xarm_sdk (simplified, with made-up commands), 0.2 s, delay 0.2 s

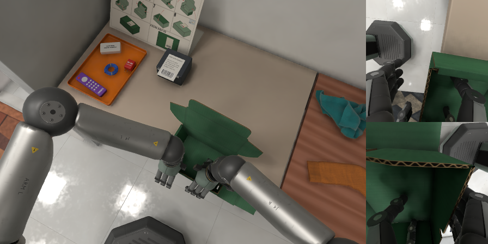R 497 -54 24, -8 23 -97, -100 -2 8, 83, tips 0 -50 144, 23 51 147, 0 51 147, -23 51 147. L 484 55 23, -4 1 -100, 100 1 -4, 101, tips 0 59 146, 23 -59 147, 0 -59 147, -23 -59 147. Base. Camera 346 -40 942, 33 14 -93, 44 -90 2
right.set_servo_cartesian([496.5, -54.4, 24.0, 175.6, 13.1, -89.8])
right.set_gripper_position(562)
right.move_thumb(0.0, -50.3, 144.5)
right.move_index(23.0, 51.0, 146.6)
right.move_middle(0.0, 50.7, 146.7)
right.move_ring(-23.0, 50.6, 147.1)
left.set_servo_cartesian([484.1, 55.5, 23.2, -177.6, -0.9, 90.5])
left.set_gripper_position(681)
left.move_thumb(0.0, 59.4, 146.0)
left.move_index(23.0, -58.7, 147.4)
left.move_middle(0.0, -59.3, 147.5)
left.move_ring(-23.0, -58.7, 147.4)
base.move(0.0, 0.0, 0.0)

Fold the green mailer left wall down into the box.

right.set_servo_cartesian([492.1, -55.8, 7.6, 172.4, 12.9, -90.1])
right.set_gripper_position(604)
right.move_thumb(0.0, -56.6, 145.4)
right.move_index(23.0, 51.6, 146.7)
right.move_ring(-23.0, 50.2, 146.5)
left.set_servo_cartesian([488.1, 63.0, 23.6, -176.5, -1.7, 88.3])
left.set_gripper_position(369)
left.move_thumb(0.0, 29.1, 144.7)
left.move_index(23.0, -43.6, 148.1)
left.move_middle(0.0, -42.9, 148.2)
left.move_ring(-23.0, -43.7, 148.1)
base.move(0.0, 0.1, 0.0)
